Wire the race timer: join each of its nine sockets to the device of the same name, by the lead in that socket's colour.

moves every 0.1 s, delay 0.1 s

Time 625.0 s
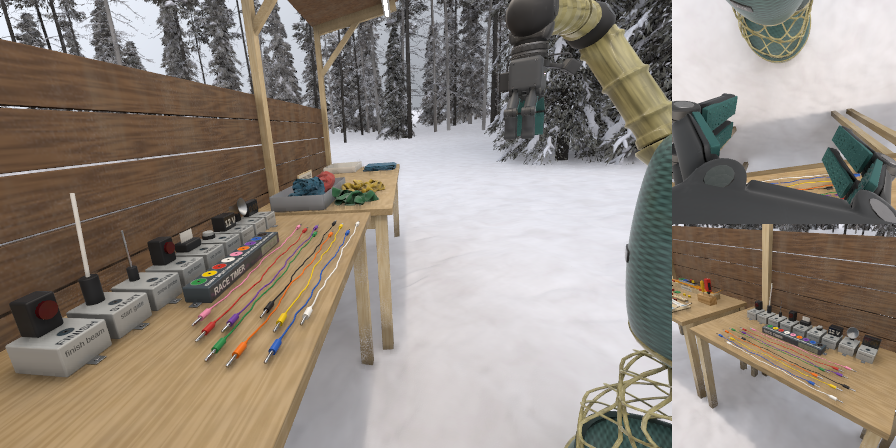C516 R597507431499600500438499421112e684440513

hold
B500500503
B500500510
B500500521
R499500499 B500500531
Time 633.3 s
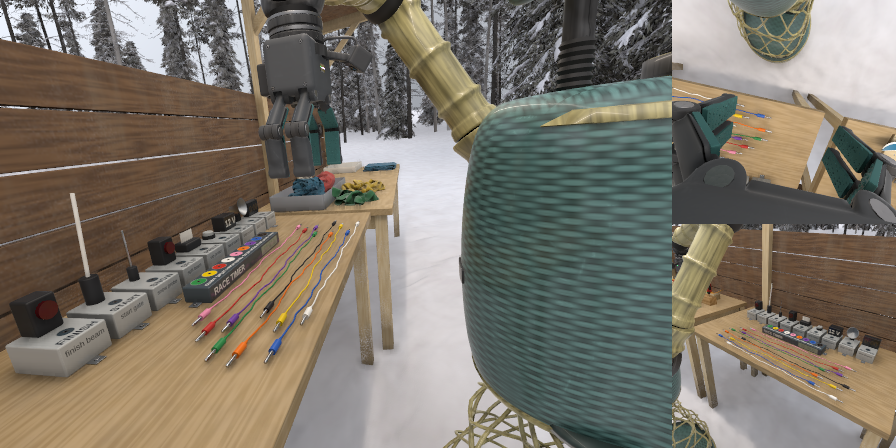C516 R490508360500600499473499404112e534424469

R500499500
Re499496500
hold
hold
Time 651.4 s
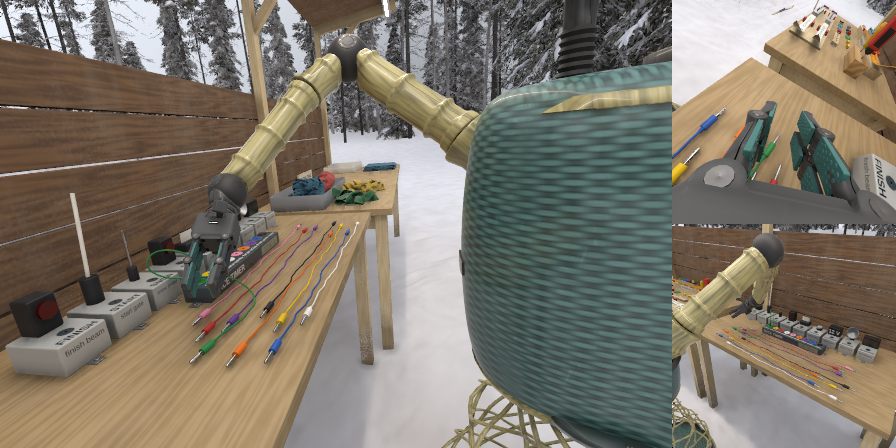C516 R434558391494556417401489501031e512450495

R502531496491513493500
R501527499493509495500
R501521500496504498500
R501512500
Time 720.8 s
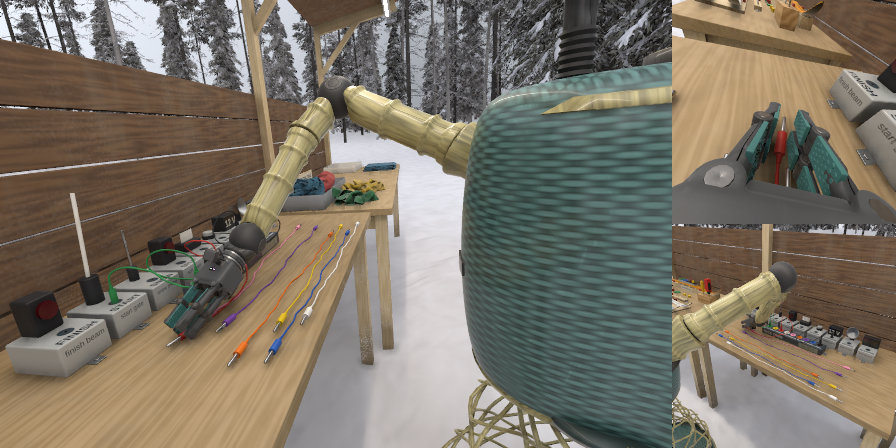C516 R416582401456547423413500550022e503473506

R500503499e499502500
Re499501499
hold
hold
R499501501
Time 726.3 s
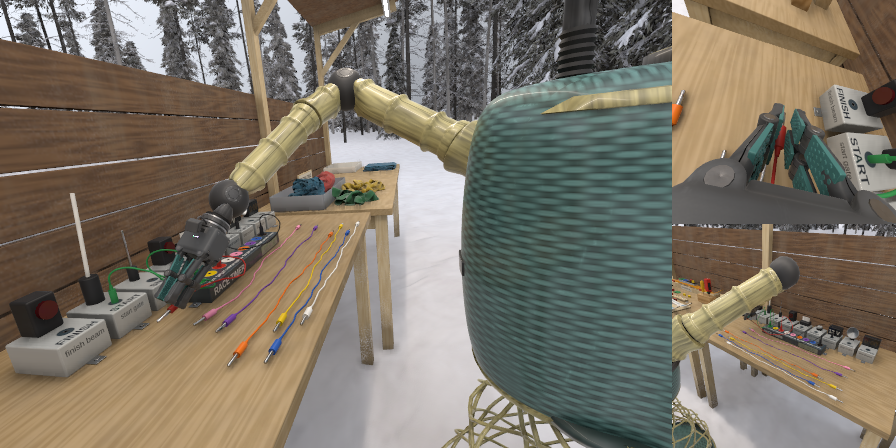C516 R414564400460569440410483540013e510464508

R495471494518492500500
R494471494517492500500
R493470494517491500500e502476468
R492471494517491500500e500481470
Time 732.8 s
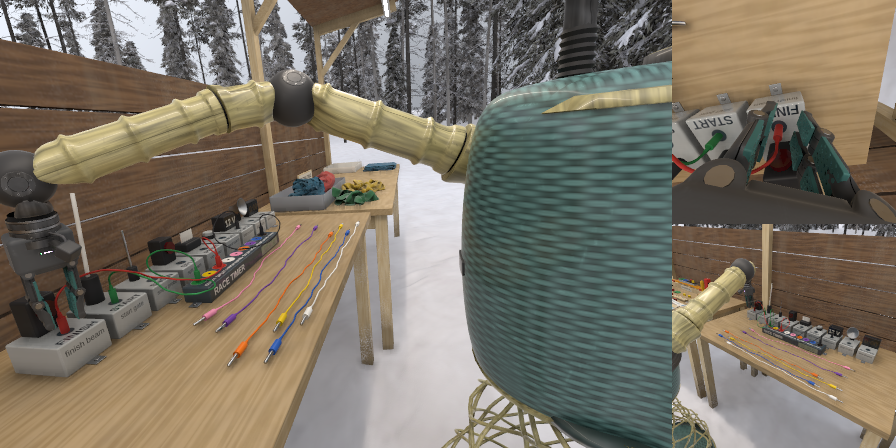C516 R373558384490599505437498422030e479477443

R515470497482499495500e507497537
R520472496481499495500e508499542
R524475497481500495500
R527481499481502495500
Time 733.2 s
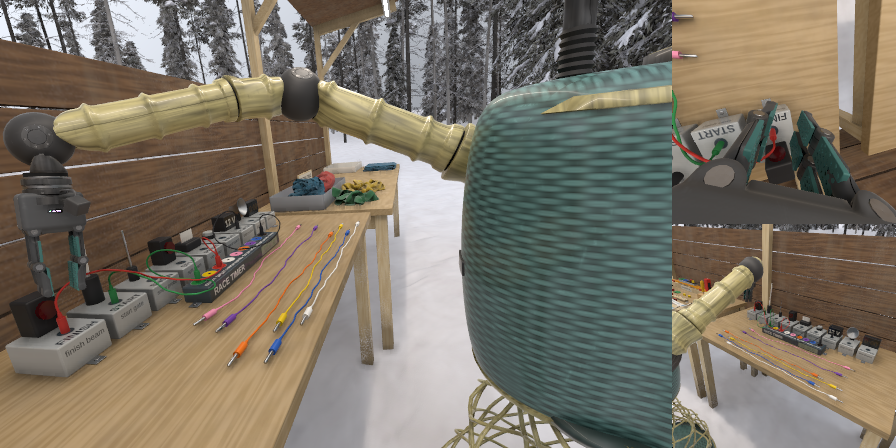C516 R380545382496598481438483424030e482474459

R530486500481504494500
R531492500482506493500e513509547
R531497500483508493500e514512547
R531501501484509492500e515513545
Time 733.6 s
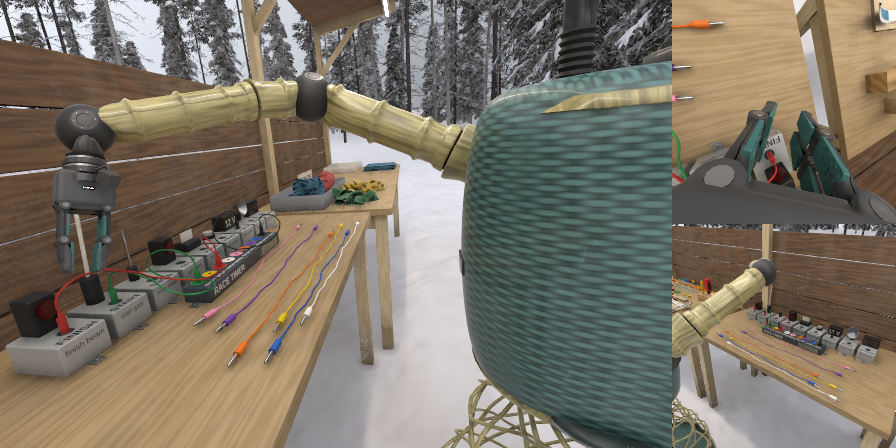C516 R393538382502590455431469434030e487475479

R533503502484510491500e516515545
R536505503485510491500e518516545
R538506503485510491500
R541507503485510491500
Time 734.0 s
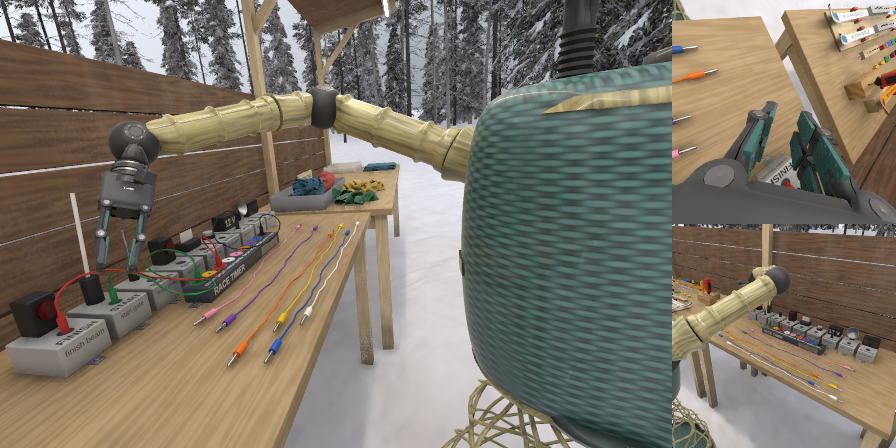C516 R407539383503577436419465453030e494480498

R544508503486510491500
R549509503487511491500e528517543
R552510503487511491500e529518541
R554510503489509492500e530516538
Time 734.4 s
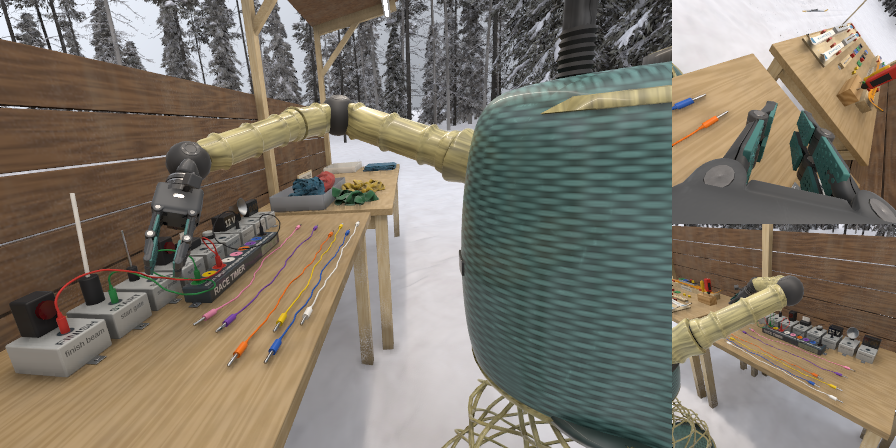C516 R426542384501562422409468474030e505485517

R553511502490508492500
R552515502492508492500
R549521502493507491500
R541528501496507489500
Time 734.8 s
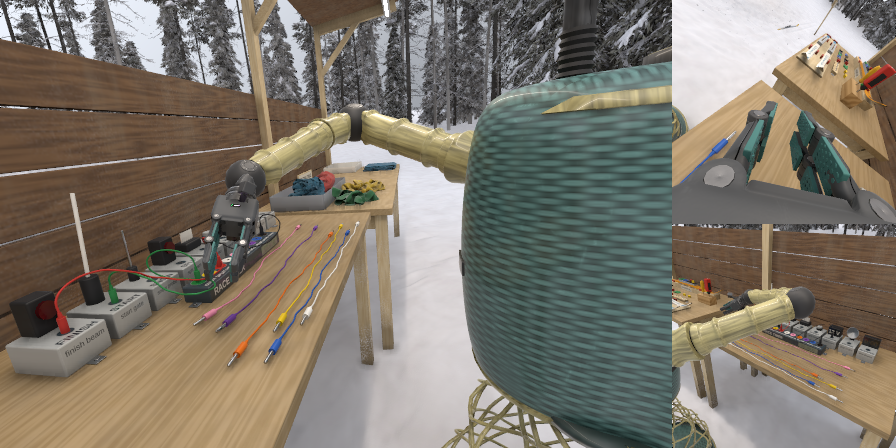C516 R449548386495550413403477492030e517490531

R532536500498507487500e506512509
R519537499499506488500
R510536500499504490500
R504529500500503493500
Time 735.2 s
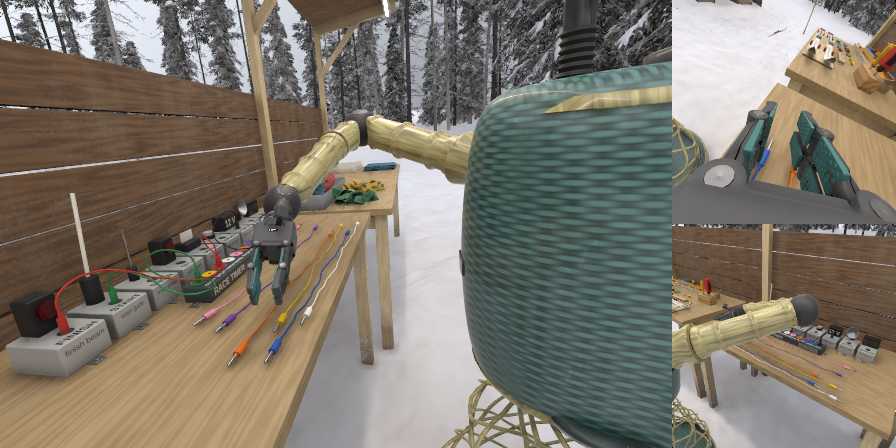C516 R463562386494547412400494503030e521495536

R502523500
R501512500
R500504500
hold
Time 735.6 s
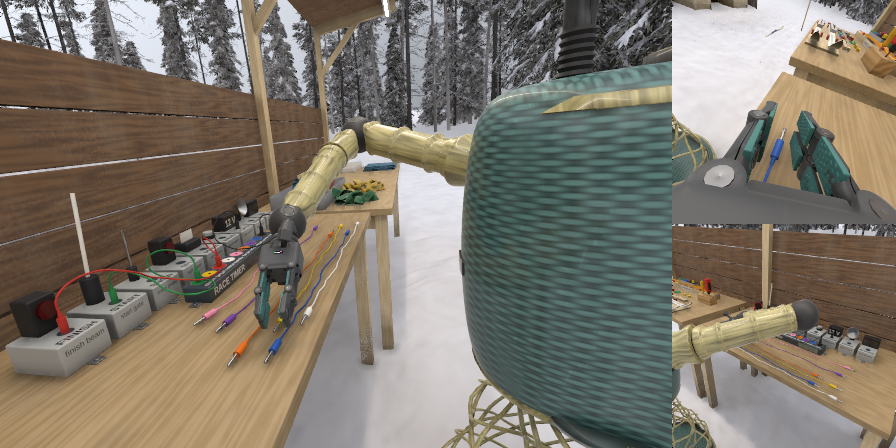C516 R465572386495547412400500506030e519500536

hold
R498508499500501500492
R496517499
R497520499
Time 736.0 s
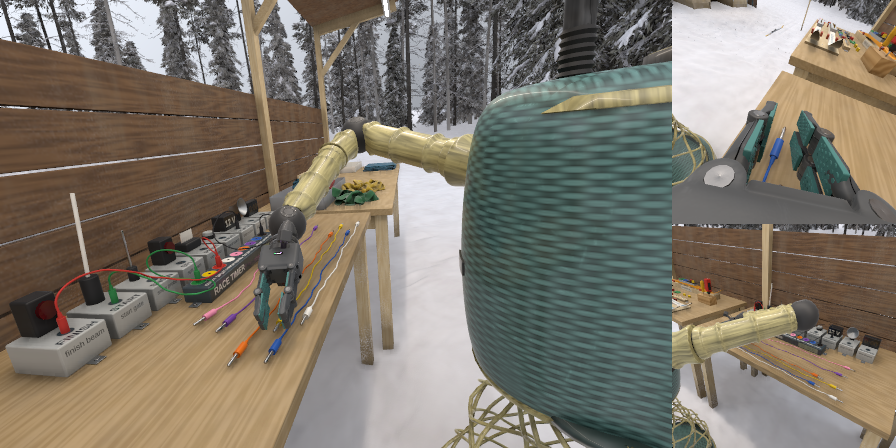C516 R464573386494547412400500507030e518501535

R499518499
R501514499e497513501
R500510500
R500506500
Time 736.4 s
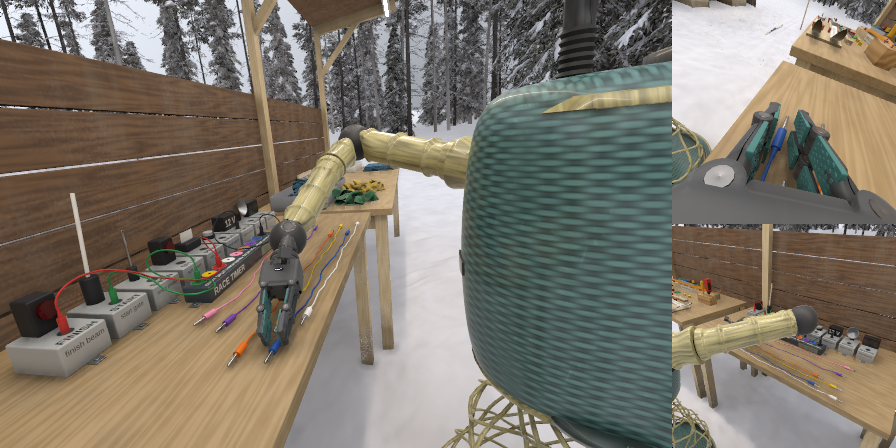C516 R464581386494547412400500507022e516507535

hold
hold
R500501499500500499490
R500501499500500499490
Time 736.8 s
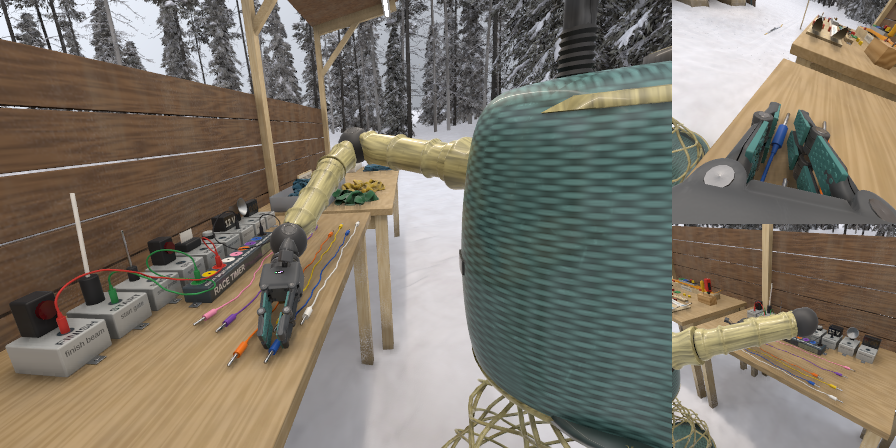C516 R463582386494547412400500507022e516508535

R500501499500500500478
hold
hold
R501501499
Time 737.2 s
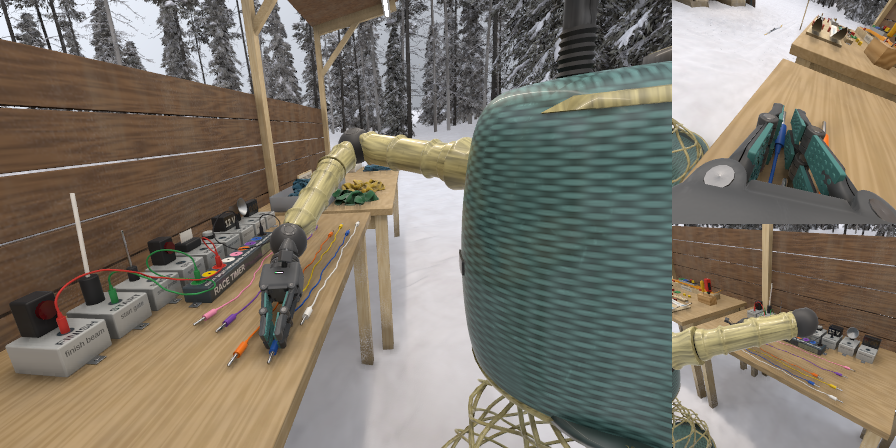C516 R463582386494546412400499507013e516509536

hold
hold
R500490504502500499500
R499479509504500500500
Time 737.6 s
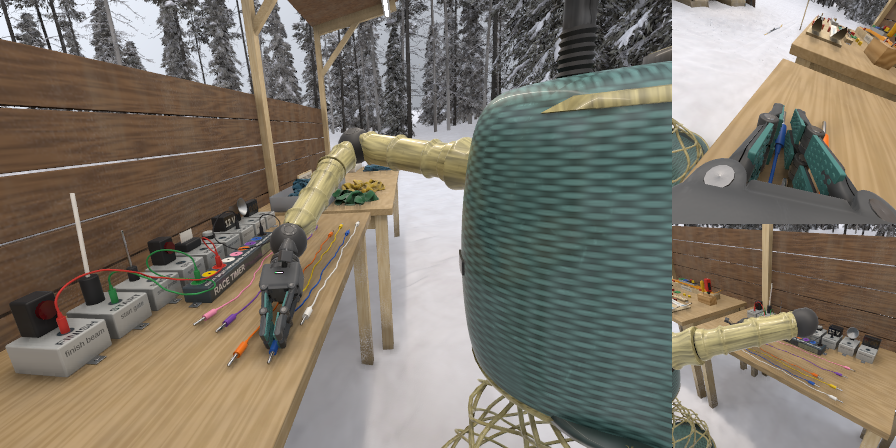C516 R463582386494547412400500507013e516508536

R498469512509500502500e512452495
R497463512513500504500e515442491
R497459512516500505500e518437488
R498457512517499506500e520441486
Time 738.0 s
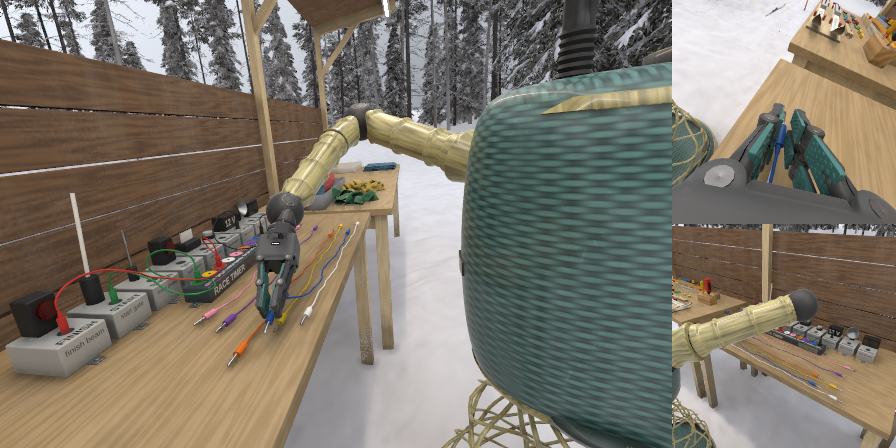C516 R462568391491558419400495507013e521490534

R497455513518499506500e521444485
R496455513518499505500e523444482
R496456515518499505500e525443477
R496457518519499505500e527447476
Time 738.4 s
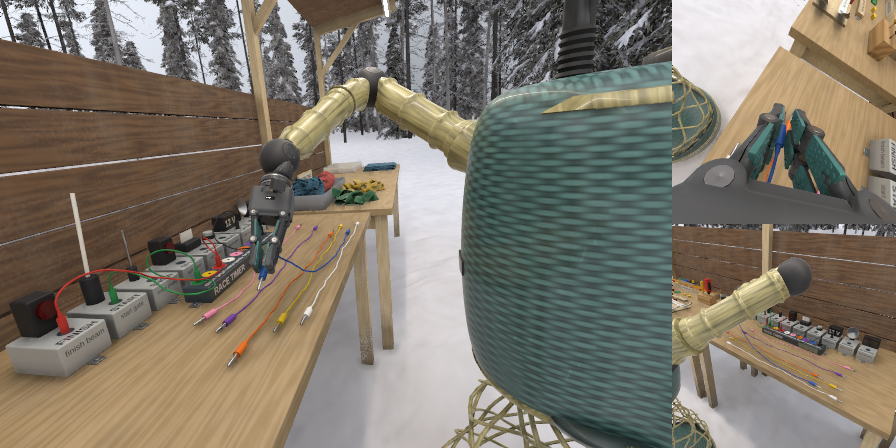C516 R461548397486576437401484503013e530465528

R494460524519499505500e527454479
R492464530519499505500e526462482
R491472535519499504500e523469484
R490479539519499504500e520475485
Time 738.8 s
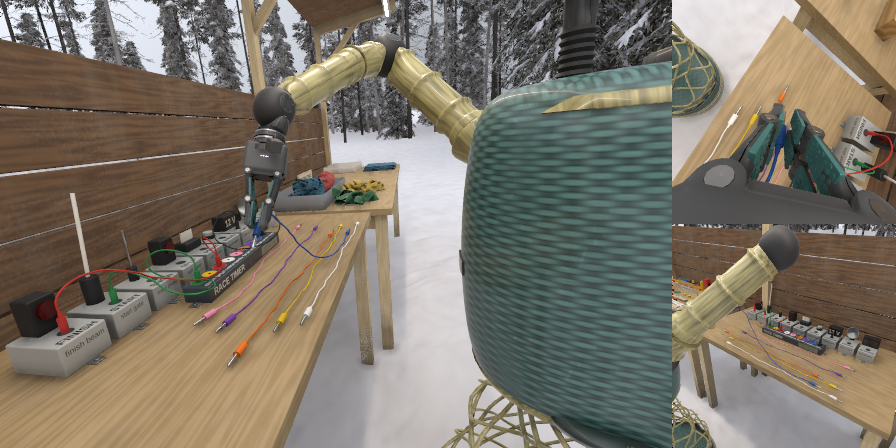C516 R458532409480589459403476496013e543446520

R489487542519499503500e515484491
R489493544519499503500e509491495
R487497545518499502500e507491494
R487498546517499501500e506490492
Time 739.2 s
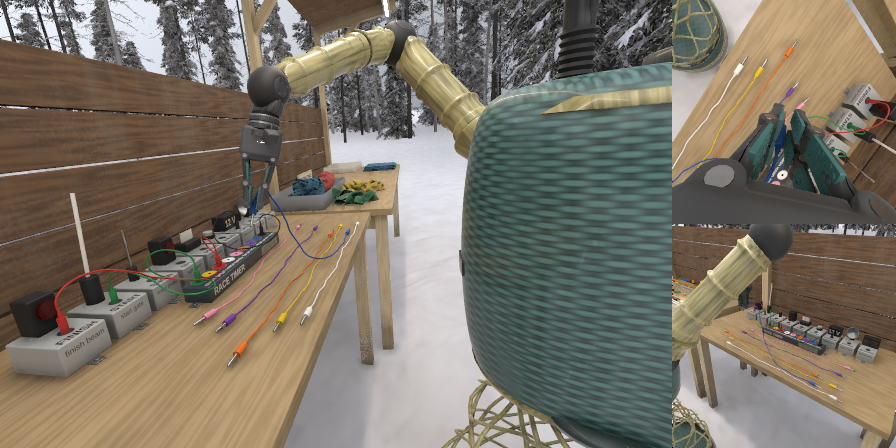C516 R453527428476596484404474487013e550439517

R488499545517499501500e505491493
R487499546516499500500e503493494
R487500546515499499500e501495495
R486501547514499498500e500497496
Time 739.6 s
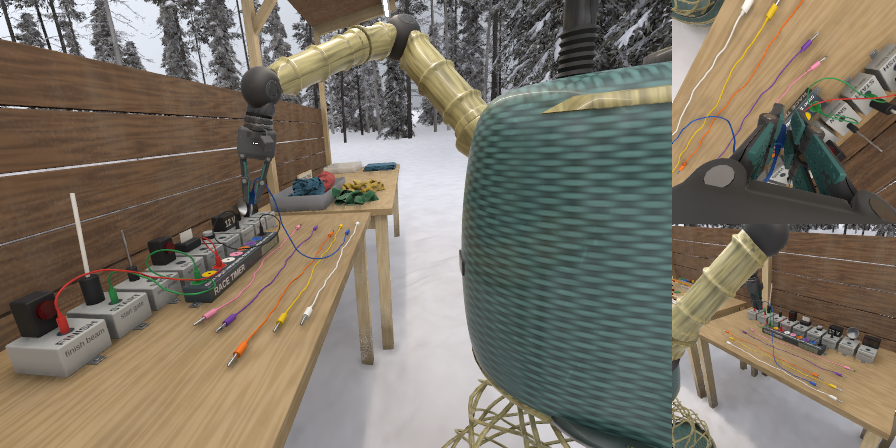C516 R447526448475597506405477480013e552436515

R486500547513498498500e498498497
R486500548512498497500e497500498
R486500548512499497500e496501499
R485501548511499496500e494503499
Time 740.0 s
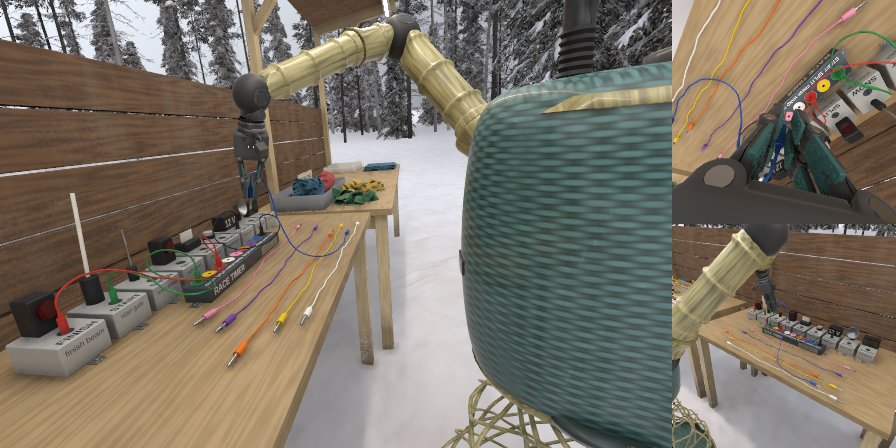C516 R441526469478595523405484474013e552436514

R485501548510500496500e493503499
R485501549510502496500e492503499
R486501549509502497500e490504500
R485502549508502497500e490501496
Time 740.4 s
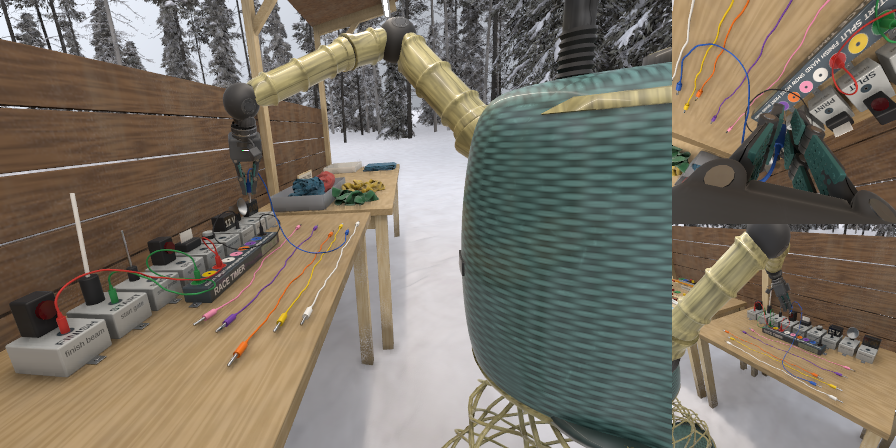C516 R434527490484592537404494474013e549437514

R486504550507502497500e490501494
R486507549506501497500e490506500
R488517546e490513509
R490529543e490519514
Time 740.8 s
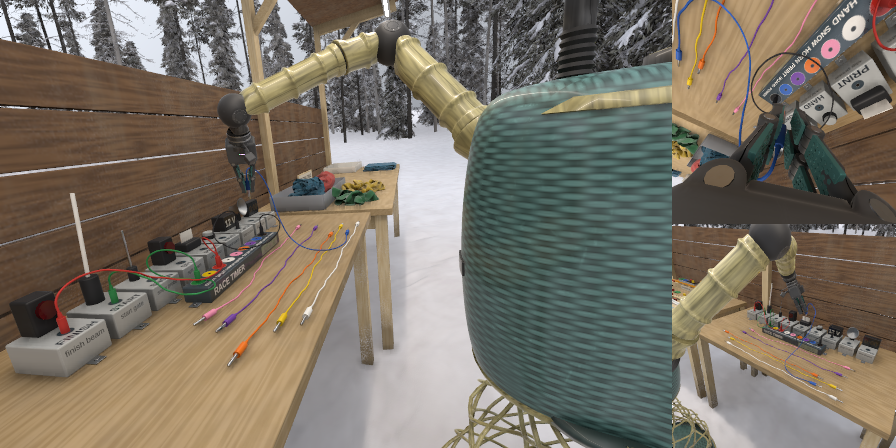C516 R428529511489589545403500476013e545439514

R492540531e489520513
R495546519e486519510
R498544508e486516507
R500540502e487514505
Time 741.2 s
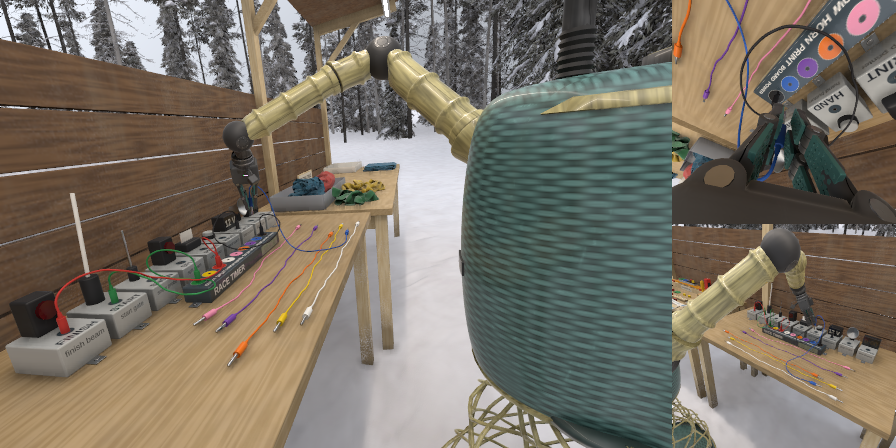C516 R425547524489588545403500476013e540447519

R500533500e489512503
R500526499e491509502
R500515499e495506502
hold
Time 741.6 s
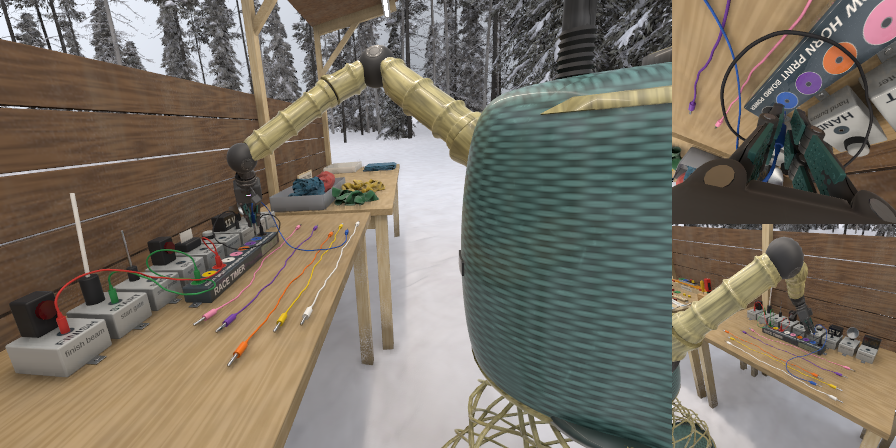C516 R425560524489588545403500476013e535452520

hold
hold
hold
R500507500
R500513500
